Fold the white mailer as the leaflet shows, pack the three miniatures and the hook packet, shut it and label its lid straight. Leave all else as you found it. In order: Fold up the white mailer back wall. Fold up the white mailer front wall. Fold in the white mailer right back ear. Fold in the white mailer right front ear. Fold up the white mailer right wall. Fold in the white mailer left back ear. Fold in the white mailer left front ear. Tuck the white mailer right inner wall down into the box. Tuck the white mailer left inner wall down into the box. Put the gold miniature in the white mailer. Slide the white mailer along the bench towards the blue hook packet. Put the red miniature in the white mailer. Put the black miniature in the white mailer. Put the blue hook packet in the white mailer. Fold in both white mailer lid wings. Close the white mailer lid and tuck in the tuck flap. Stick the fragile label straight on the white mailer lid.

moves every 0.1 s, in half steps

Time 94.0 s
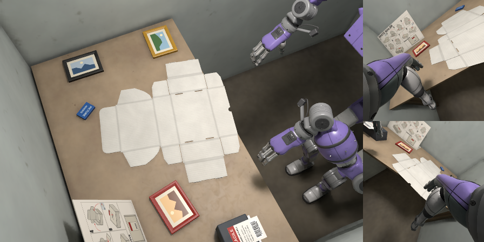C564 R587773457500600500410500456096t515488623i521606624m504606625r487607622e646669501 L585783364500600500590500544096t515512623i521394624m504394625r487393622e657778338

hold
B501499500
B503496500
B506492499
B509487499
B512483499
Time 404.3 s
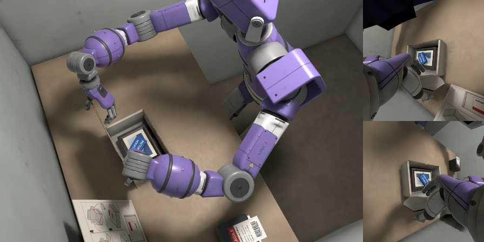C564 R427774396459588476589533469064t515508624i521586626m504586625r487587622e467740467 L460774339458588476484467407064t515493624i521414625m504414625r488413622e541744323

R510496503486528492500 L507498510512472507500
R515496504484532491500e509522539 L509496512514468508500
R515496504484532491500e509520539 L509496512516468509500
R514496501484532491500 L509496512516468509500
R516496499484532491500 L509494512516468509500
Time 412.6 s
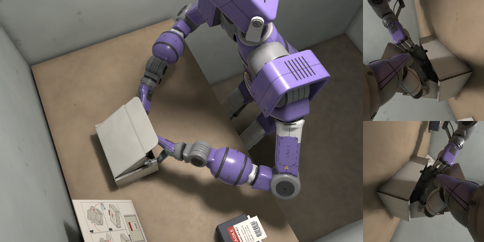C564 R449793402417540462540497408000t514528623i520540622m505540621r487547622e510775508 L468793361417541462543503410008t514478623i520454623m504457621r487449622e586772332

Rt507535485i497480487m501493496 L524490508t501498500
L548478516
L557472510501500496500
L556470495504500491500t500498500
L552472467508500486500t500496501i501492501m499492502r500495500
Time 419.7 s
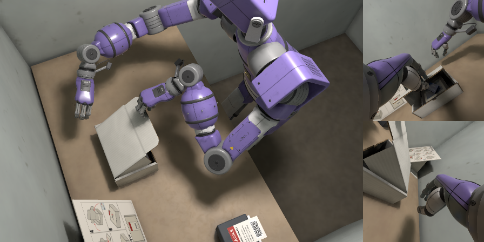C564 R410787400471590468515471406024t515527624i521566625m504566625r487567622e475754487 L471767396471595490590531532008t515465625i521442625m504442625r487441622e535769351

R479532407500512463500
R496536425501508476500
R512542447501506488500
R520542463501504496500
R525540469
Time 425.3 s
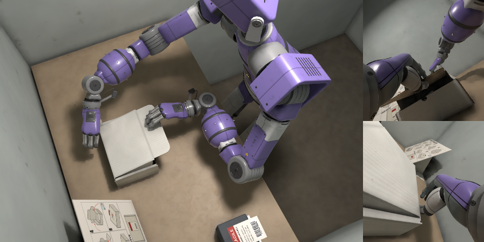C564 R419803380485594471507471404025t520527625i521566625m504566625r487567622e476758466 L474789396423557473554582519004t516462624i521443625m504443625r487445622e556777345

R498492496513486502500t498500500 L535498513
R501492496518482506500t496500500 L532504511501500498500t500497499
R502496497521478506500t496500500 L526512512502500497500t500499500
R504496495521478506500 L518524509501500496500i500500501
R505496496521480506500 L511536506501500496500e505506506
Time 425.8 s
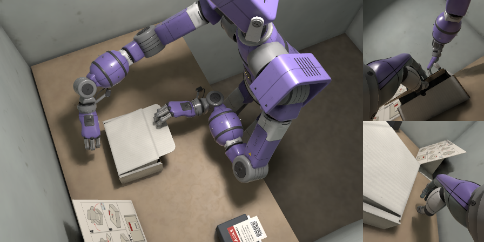C564 R419802380485598485526489404024t516527625i521566625m504566625r487567622e473750457 L480793398424559473556581519005t515463624i521443625m504442625r487445622e561779346

R504496498521480506500 L508542503t501497499i500501500m500502500e502504507
R506496499516482502500 L504542501t501497500r500502499
R510498503509488502500 L502542501t501498500i500499500m500502500
R510500503504496501500 L500542500r500501499
R503500502 L494542498501500498500t500496499
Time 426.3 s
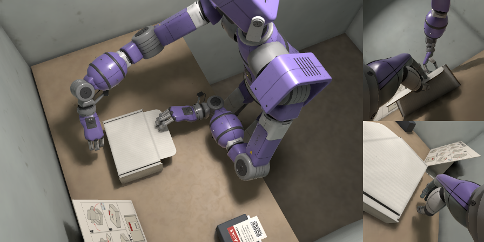C564 R421801380484598493536499407024t515527625i521566625m504566625r487567622e471746452 L482802399423558473555581519015t516469626i521441626m504438626r487442623e562781348

L488536496m500505499r501503499
L491528496t500490497i500503499m500507499r501503499
Lt500486496i500506498
Lt500485496m500511497
hold
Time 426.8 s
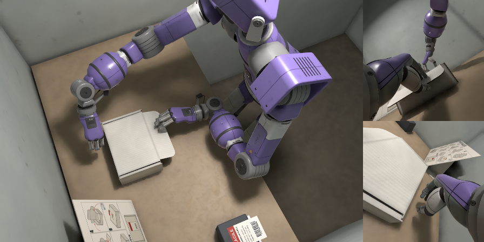C564 R421801380484598493536499407024t515527625i521566625m504566625r487567622e471746452 L481804399422556472553583518020t516471626i521438626m504434627r487440623e562781349

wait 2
R497502498
R495502496
hold
R496500499
R497500500
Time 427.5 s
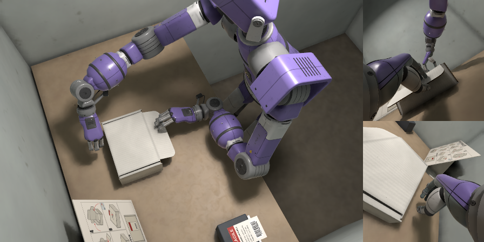C564 R421801380484598493536499407024t515527625i521566625m504566625r487567622e471745452 L481804399422556472553583518020t516471626i521438626m504434627r487440623e562781349

hold
L496512495t500490497i500503499m500507498r501501499
L499508494t500498498i500497499m500501498r500495499
L501502496t499504499i500493499m500497498r500492499
L504498495t499507500r501495499
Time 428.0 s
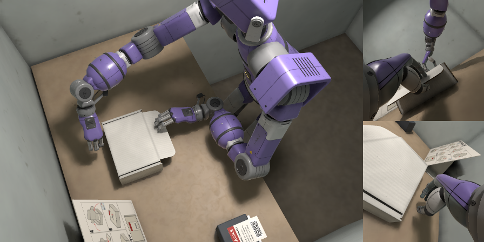C564 R421802380484599493536499407024t515527625i521566625m504566625r487567622e471745452 L481804399423558473555582519023t516470624i521434625m504431626r487435622e563781349

L505494496t499506500i499495500m500499499r500494500
L506496499r500497500e497498498
L506500502e496498499
L508504503i500501500
R508500503 L510508503
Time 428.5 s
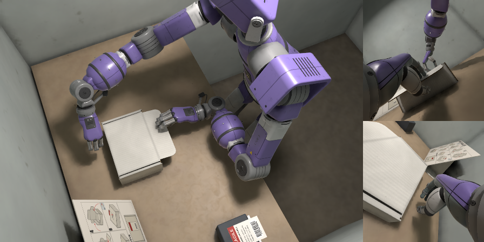C564 R421801380484598493536499407024t515527625i521566625m504566625r487567622e471745452 L483804399424559474556581519032t515476624i521430625m504429625r487430622e563781348

R517502508500502500500 L512510504m500502500
R520502510e498514536 L515508506t500499500
R518500509 L517508508
R515502506 L515508506i501502500m500504499
R509502504 L514508505m500505499
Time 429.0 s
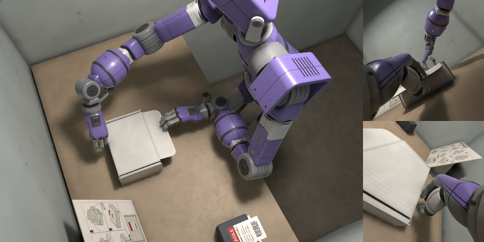C564 R426802382484598493535499406024t515527625i521566625m504566625r487567622e471749460 L487806401424559474556581519031t515475624i521430625m504428626r487430622e565782349

R503500502 L509506504
Lm500505499
hold
Li499500500m500505499
hold
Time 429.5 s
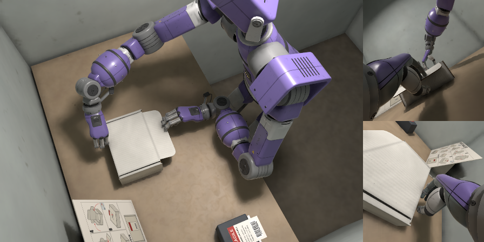C564 R426802382484598493535499406024t515527625i521566625m504566625r487567622e471749460 L488806401424559474556581519030t515475624i521431625m504430626r487430622e566782349

hold
R502500501 Lm500505499
R503500502
hold
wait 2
L494496498t500496500i500505500m500502499r500505500
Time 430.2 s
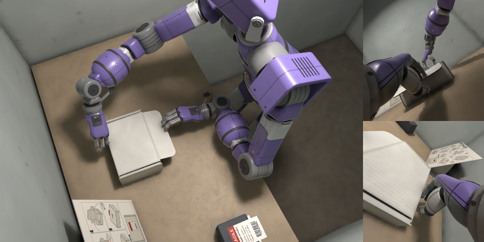C564 R426801383484598493535499406025t515527625i521566625m504566625r487567622e471749461 L488806401424559474556581519029t515475624i521431625m504431626r487430622e566782349

L489490494m500501500
L489490494t500496500i500505500r500506500
L492496497t500496500i500499500r500506500
L494500498t500496500r500506500
Lt500496500r500506500
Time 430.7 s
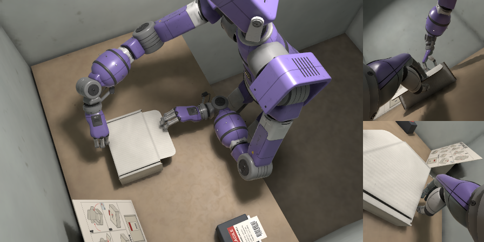C564 R426801383484598493535499406025t515527625i521566625m504566625r487567622e471749461 L486805400424559474556581519021t515470624i521436625m504432626r487438622e565782349

L498504499t500496500r500500499
L498506499t500496500r500499499
Ri501500501 Lt500496500
Lt500496500
Ri501499500 Lt500496500r500499500
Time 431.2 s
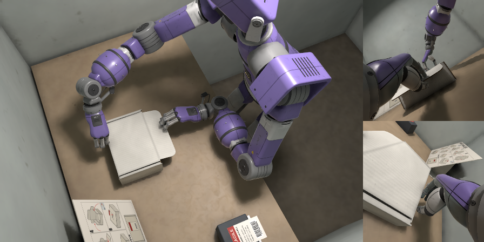C564 R426801383484598493535499406025t515527625i521567626m504566625r487567622e471749461 L486805400424559473556581519015t515463624i521434625m504432626r487439621e565782349

Lt500496500
Lt500497500
Ri500499500 Lt500496500r500499501
Lt500497499i500503500m500502500
Lt500494498i500505499m500504499
Li500505499r500501500
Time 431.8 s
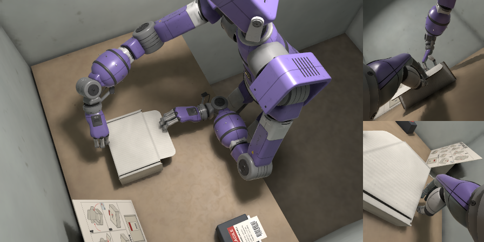C564 R426801383484598493535499406024t515527625i521566626m504566625r487567622e471749461 L486805400424559474556581519009t515458624i521435625m504432626r487437622e565782349

Ri500499499 Lt500500499i500502499m500503499r500499500
R500500500 Lt500509501i500499500m500501500r500497500
Lt500515501i500497500m500500499r500495500
Lt500514501m500499500
Li500497500r500497500
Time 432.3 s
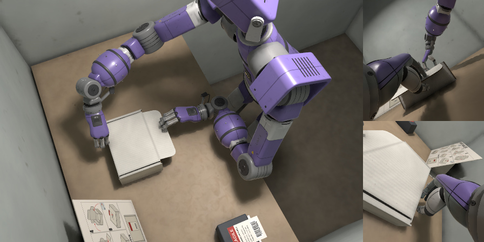C564 R426801383484598493535499406024t515527625i521566625m504566625r487567622e471749461 L486805400424559474556581519023t515471625i521433625m504432625r487433622e565782349

hold
Ri500501500 Li500499500m500501500
hold
Li500501500
Ri500500501
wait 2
L502498501m501501500
L506496502
L509490504m500502500
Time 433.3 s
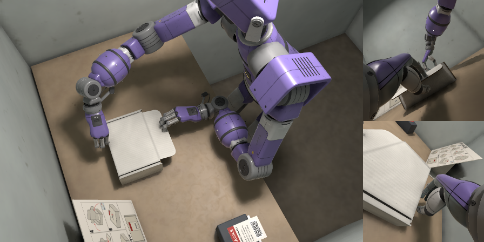C564 R426801382484598493535499406025t515527625i521567626m504566625r487567622e471749461 L487805400424559474556581519027t515474625i521432625m505431625r487431622e565782349

L511484506499500502500m500502500
Ri500500499 L512480504
L512478504m499500500e500498497
L512478504500500503500m500499500e497500498
L511480506
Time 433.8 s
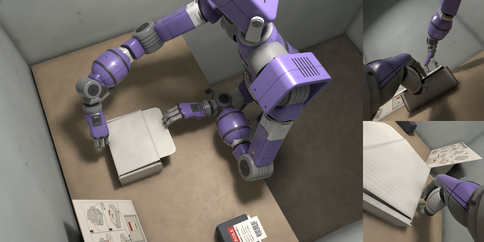C564 R426801383484598493535499406024t515527625i521566625m504566625r487567622e471749461 L490800401423558473555581519026t515474625i521432625m504433626r487431622e566782348

L508486503
hold
hold
hold
L503498502t500493499i500504500m500506499r500506500
Ri500500501 L506494505m500501499
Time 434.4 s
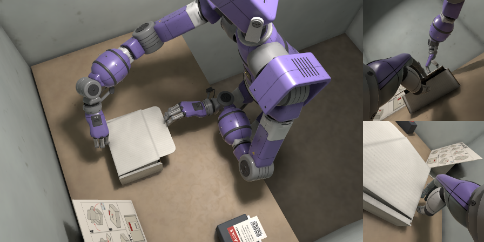C564 R426801383484598493535499406025t515527625i521566625m504566625r487567622e471750461 L491797402423558473554582519024t515473625i521433625m504433625r487433622e566782348

L509490504t500494500i500505500m500499500r500506500
L508488503t500497500i500505500r500506500
L506484502t500497500i500505500r500506500
L506480502t500496500i500505500r500506500
L504476501t500496500i500505500r500506500
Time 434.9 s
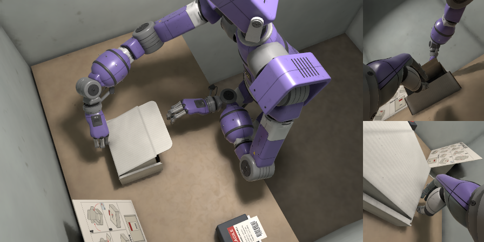C564 R426801382484598493535499406025t515527625i521567626m504566625r487567622e471750461 L493793403423558473554582519013t515465624i521441625m504432625r487443622e567782348

L502476501t500496500i500505500r500506500
Ri501499499 L502486501t500496500i500505500
Lt500496500i500505500
L500498500t500496500i500504500
Lt500495498i500504498m500503499r500497500
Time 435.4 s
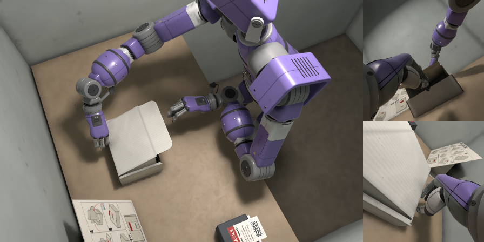C564 R426801382484598493535499406024t515527625i521566625m504566625r487567622e471750461 L494790403423558473554582519005t515460625i521447626m504432625r487449622e567782348

Lt502482493i499511495m500507498r500498500
Lt500498500i500501500m500504500r500501500
L498496499500500497500i500501500m500503501
Ri499500500 L488474496506498482500m500503501e482494497
L477448491513498465500m500504500e467492501
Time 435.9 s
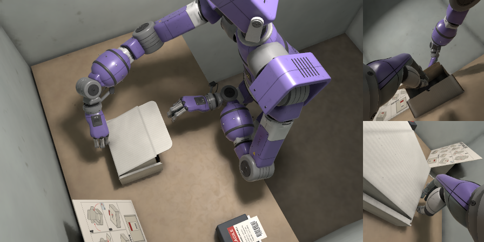C564 R426801383484598493535499406024t515527625i521566625m504566625r487567622e471749461 L492788402426562474559578521000t514459625i521448626m504438625r487449622e566781348

Ri500500501 L467432488513500462500m500505500e455492504
L462430487510502470500m500505500e456496515
L467454488506502485500m500505500e480504517
L474482488502500494500m500505500e496502509
Ri500500499 L485496494m500505500
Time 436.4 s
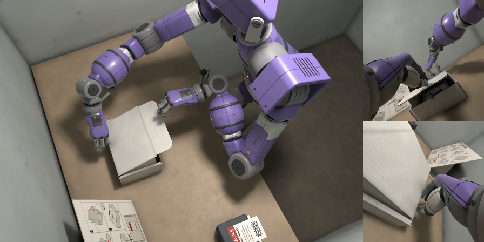C564 R426801383484598493535499406024t515527625i521566626m504566625r487567622e471750461 L484775399442579480575561526000t514458625i521448626m504446625r487449622e558781351

Lt501495499i500504499m500500499
L500502500t501494498m500499499
Li500505498
L500502500
L500510500
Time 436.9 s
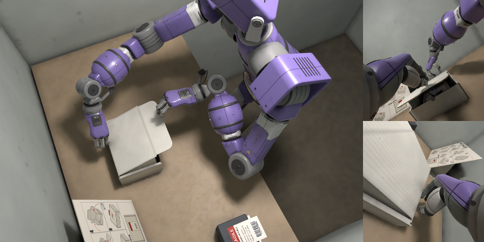C564 R426801383484598493535499406024t515527625i521566625m504566625r487567622e471749461 L484775399442579480575561526000t514457624i522448626m504446625r487449622e558781351

Ri500501501 L503518500i499504499
L504522501
L503520502
L503516502500500503500
L504512501499500504500
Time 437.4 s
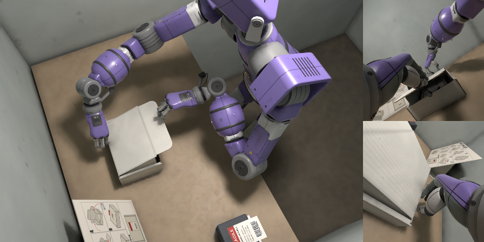C564 R426801383484598493535499406025t515527625i521566626m504566625r487567622e471749461 L484780399442579480574562526000t514457624i521448626m504446625r487449622e561781350

L503512500498500506500r500502500
L502514501497500508500t501492498i499507498m500501500r500504500
L500518500495500514500
L498520499492500521500e511498488
Ri500500499 L497522498490500527500e510498490
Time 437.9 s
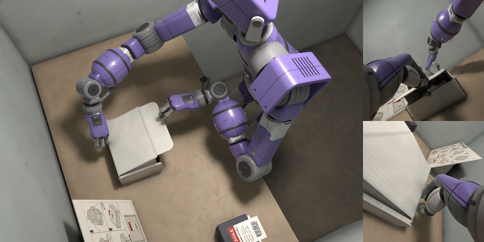C564 R426801383484598493535499406025t515527625i521566626m504566625r487567622e471749461 L485784400433570477566571523000t513458625i521450626m504447625r487453622e565781348

L495520496490500530500e510500493
L495514496493500520500r501501499
hold
Ri501501500
hold
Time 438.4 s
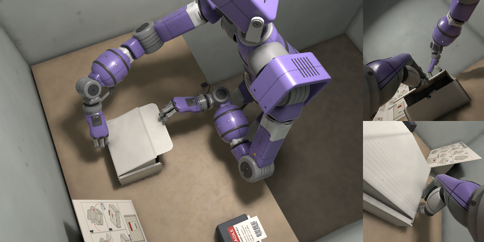C564 R426801383484598493535499406025t515527625i520566625m504566625r487567622e471749461 L485786400424559474556581519000t513458625i521450626m504447625r488453622e566782348

Ri502500501 L494502495499500502500t503491497
L491510496497500510500r499500500
L485518494493498520500
L482520491492498524500
L476516489491500526500t503490497
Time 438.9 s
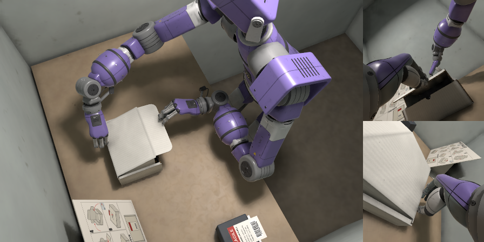C564 R426801382484598493535499406025t515527625i521567626m504566625r487567622e471749461 L484788399419550471548586516000t513458625i521450625m504447625r487453622e567782348

L472514487493500520500r501501500
L474510488495500514500
L483504492
Ri501499499 L491502496499500504500t502491497r500502499
hold
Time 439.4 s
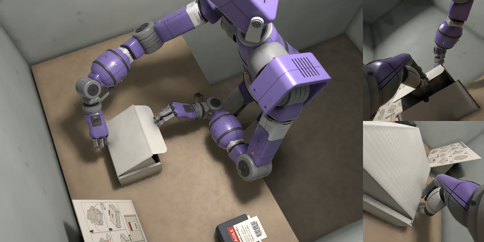C564 R426801382484598493535499406025t515527625i521567626m504566625r487567622e471749461 L480790398413538470536593512000t514458625i521450625m504447625r488452622e565782349

hold
Lt502492498i500503499r501497499
L495500496
L485504494t502491497i499504498r500501500
Ri501500501 L476508489m500501499r500499500
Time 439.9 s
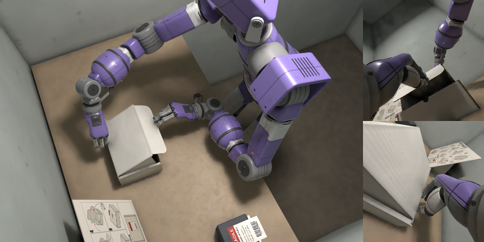C564 R426801382484598493535499406024t515527625i521566625m504566625r487567622e471749461 L479790397412537470535593512000t513458625i521450625m504447625r488451621e564782349

L472508487r499500500e481494498
L474506488502498497500m500501500r500501500
L483498492502498494500t503489496r500499500
L497488498502500494500t503488496i500504498m500501500
L510478503t503487496r500499500
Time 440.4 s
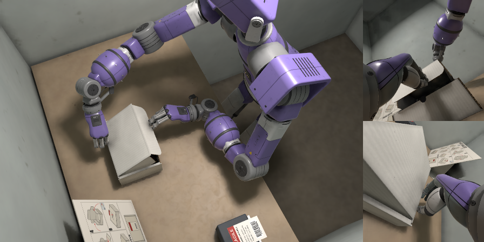C564 R426801382484598493535499406025t515527625i521567626m504566625r487567622e471749461 L474791396414540470538592513000t513458625i521451625m504448624r488450621e562781348

Ri501499499 L520472507501500496500t503486496i500505498m500501500
L518466506504500488500t503487496
L512460504506500482500t503490497i499503499
R502502501502500501500 L506458502508500479500t503492497i499502499e494494495
L500462500511498476500t503490496i499504498e487496498
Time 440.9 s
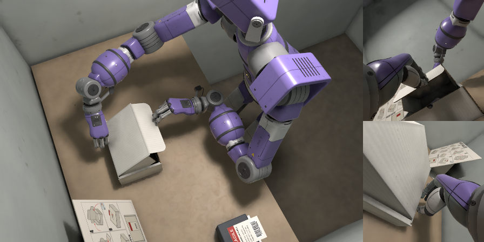C564 R426801382484598493535499406024t515527625i521566625m504566625r487567622e471749461 L479783397418550472548586516000t513457625i521451625m504448625r487450621e563780347

L497462498510498473500t504486495i500507497m500503499e482498504
Ri501500501 L492464497510500470500t504483493i500508496r500501499e475498507
L483476492510500470500t504484494i499507497e468494506
L474486491511500471500t503487496i499504498
L482494494506500482500m500502499
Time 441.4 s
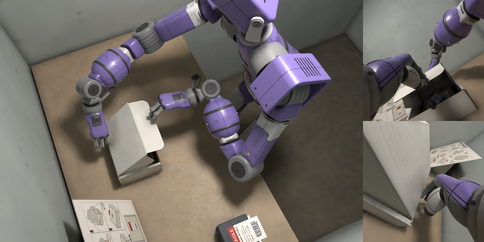C564 R426801382483598494535500406025t515527625i522566626m504566625r487567622e471749461 L476775396437575478571566525000t512457624i521452625m504448625r487451620e556779348

Ri500500499 L492500497502500494500t504485495i499505498
L498500499t504488496i500503498m500501499r500499501
Lt504487495i500504498m500502499
Lt504484494i500506497
Ri500500501 Lt504486495i499505498
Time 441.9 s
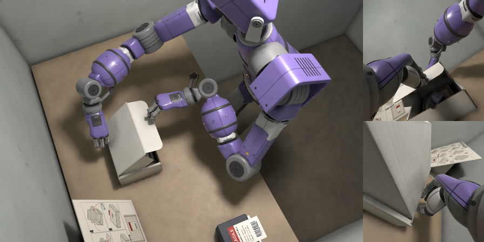C564 R426801382483598494535500406024t515527625i521566625m504566625r487567622e471749461 L475775396439577479572564526000t512457624i522453625m504448625r487450621e555779348

L500502500t504485495r500501500
L503516500496500509500
L507532500493500520500i499506497
L509542502492500524500t504487495i499505498
L509542502492500521500t504486495
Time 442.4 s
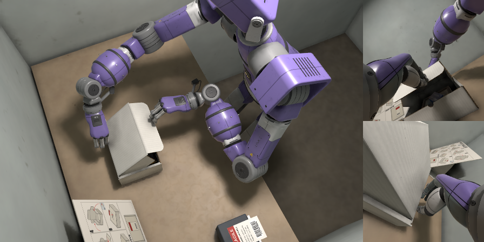C564 R426801382484598494535500406024t515527625i521566626m504566625r487567622e471749461 L477781396430567475563575522000t512457624i521452625m504448625r487451621e561780347

L509540502492500517500t505483494i499507497m501503499e520502497
L509540502495500514500t505479491i499510496m501505498r501501499e514502498
Ri500500499 L508540503496500512500t505478490i499510495e513504502
L508542503496502512500t506477490i499511495m500505497
L505540504t506476489i499512494m500506497
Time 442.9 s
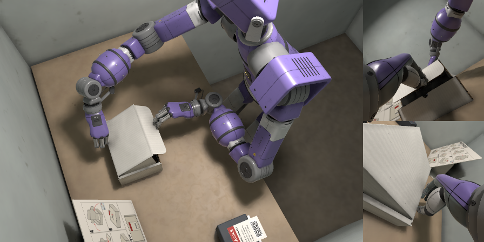C564 R426801383484598494535500406024t515527625i521566625m504566625r487567622e471749461 L479792397422556473553583518000t511456624i519451625m504448625r488452620e566781348

L503540502t507474488i500513494
L503532502t508468483i501518491m501508496r500501499
Ri501501501 L506528502501500498500t509465480i502520489m501509495r500502499
L510510503501500496500t509466481m501510495
L514490505502500494500t509465478i499521488m501512494
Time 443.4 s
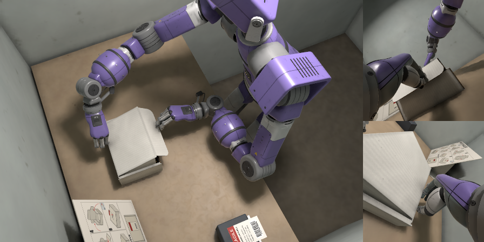C564 R426801383484598494535500406025t515527625i521566625m504566625r487567622e471749461 L481798398422557473554582519000t511452623i520452624m504447625r488454619e568782349

L514480505503500492500t509465478
L509478504504500491500e498498496
L508476503503500490500e494498495
L506474502503500490500t508467481i498519490
L503474502504498488500t508468480
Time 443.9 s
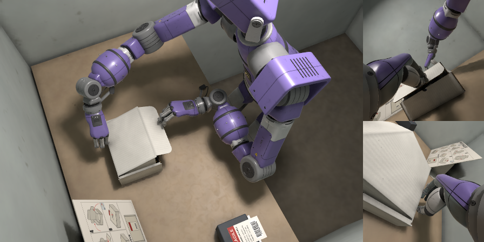C564 R426801383484598494535500406025t515527625i521566626m504566625r487567622e471750461 L484791399429565475562576521000t512451622i521453624m504446626r488454619e568782348

L502474501504498488500
L502482501503500492500t508471483i498517491m500512494
hold
Lt508472484i498516491m501511494
L500500500500500500500t507474485i498515492m502510495r500499500
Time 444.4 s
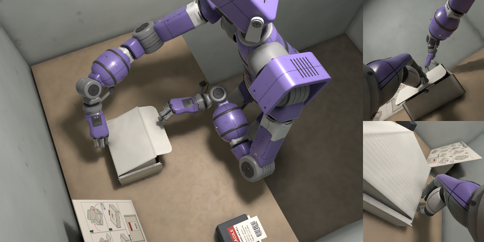C564 R426801383484598494535500406025t515527625i521566626m504566625r487567622e471749461 L484789399432569476565572523000t512450622i521454624m503446625r488454619e567782349

Lt506477487i499513494m501509496
Lt505481490i500510496m500508497r500499501
Lt504490494i501506498m500505498r499498501
Ri501500499 Lt502500499i500499500m501502499r499497502
Lt500509503i498494502m501500500r499497501
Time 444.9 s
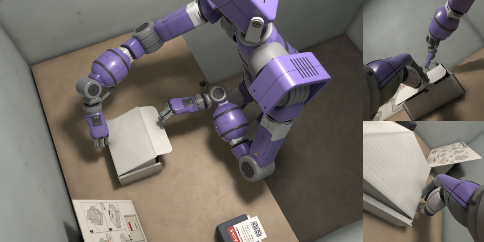C564 R426801383484598494535500406024t515527625i521566625m504566625r487567622e471749461 L484789399432569476565572523000t513449620i523454624m503446626r488451621e567782349

Lt500506502i500496502r500498501
L498500499
Ri500501501 L491502496t500505501
L482506491
L480512493499500504500i501497501
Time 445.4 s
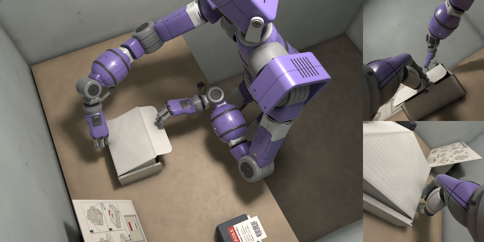C564 R426801383484598494535500406025t515527625i521566625m504566625r487567622e471749461 L481789398432569476565572523000t512450620i523453624m503446626r488449622e566782348

L485518494497500508500t499504501
L488520496496500512500i502497501
L491524496495500516500i502496501
L491524496494502518500t499504501
L486520495492502517500e491496498
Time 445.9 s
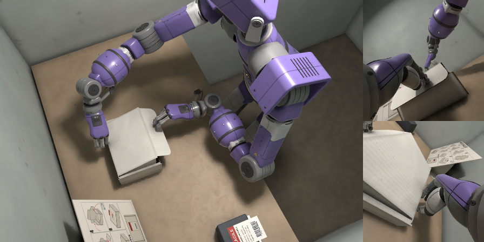C564 R426801383484598494535500406025t515527625i521567625m504566625r487567622e471749461 L478795397423558473555582519000t512451620i523454624m503446625r488449622e567782349

L485508494494500515500
L485496494496500512500
L485486494497500508500t498504501i502495502
L485482494499500504500
L485478494
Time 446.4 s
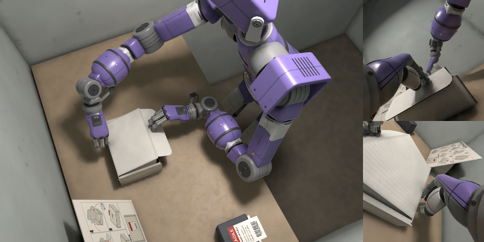C564 R426801383484598494535500406025t515527625i521567625m504566625r487567622e471749461 L474792395418550471547587516000t512452620i524452625m503446626r488449622e564781348

Ri500499500 L486482495i502497501
L492490497
Li499500500
Ri501500500 Lt500494498i498505498m500503499r500501499
Lt503479490i496514494m501507496r500503498
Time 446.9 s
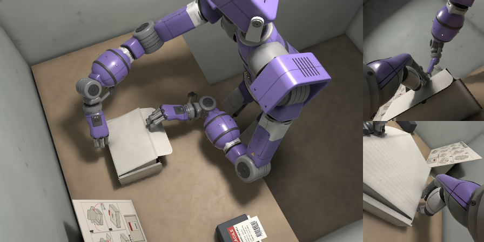C564 R426801382484598494535500406024t515527625i521566625m504566625r487567622e471749461 L472790395418550472547587516000t512451620i525452625m503446626r488450621e563781348

L502496501t504475488i496515493m501509495r501503498
L506490502502500494500t503488494i496504497m501505496r500498500
L512484504503498490500t501508502i500492501m500499498r500491502
L515480506504498488500t503520505i502484503m501496499r499487502
L516484509505500486500t502521505i502485503m500496500
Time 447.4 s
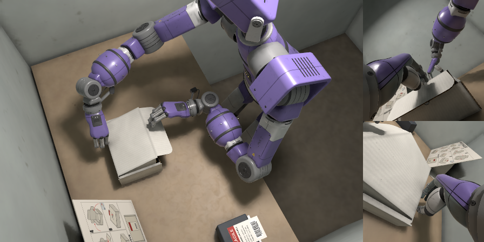C564 R426801383484598494535500406024t515527625i521566625m504566625r487567622e471749461 L475786396422557473554582519000t512455621i522448624m503441625r487441622e564781348

L518492509506500485500t502519505i502486504r500495500
L521502508506500485500t501507501i500495501m501499500e503500500
Ri500501500 L523508509505502484500
L521510508505500484500
L523512509506500485500t500500501
